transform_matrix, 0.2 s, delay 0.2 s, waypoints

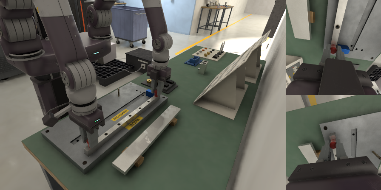R 466 -232 49, 0 0 -100, -100 -1 0, 20. L 463 150 49, -1 0 -100, -100 -1 1, 20. Base. Camera 799 -440 453, -48 69 -54, 80 60 5
right matrix: 0.009 -1.000 -0.003 0.466 -1.000 -0.009 0.004 -0.232 -0.004 0.003 -1.000 0.049; gripper: 0.020
left matrix: 0.009 -1.000 -0.005 0.463 -1.000 -0.009 -0.001 0.150 0.001 0.005 -1.000 0.049; gripper: 0.020
base: 0.000 0.000 0.000

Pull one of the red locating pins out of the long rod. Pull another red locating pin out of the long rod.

right matrix: -0.003 -1.000 -0.004 0.466 -1.000 0.003 0.001 -0.231 -0.001 0.004 -1.000 0.075; gripper: 0.000
left matrix: 0.006 -1.000 -0.005 0.463 -1.000 -0.006 0.004 0.151 -0.004 0.005 -1.000 0.076; gripper: 0.000
base: 0.001 0.001 0.001
